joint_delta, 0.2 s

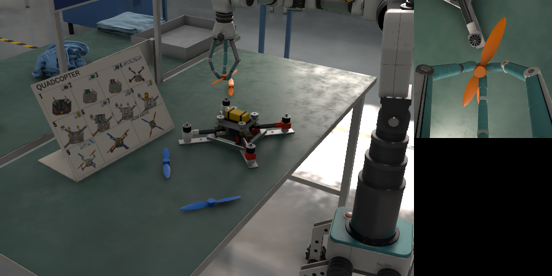R joints 91 20 -79 97 88 -100 94, 601 8 139, 0 0 -100, 95 -32 0, 16, tips 0 -19 199, 9 6 199, -11 6 199. Torso joints 297. Base. Camera 52 1594 817, 32 -81 -49, -93 -36 0

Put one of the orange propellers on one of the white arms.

R507476491506508507265485t500514495i487490494m515488493 B500500500
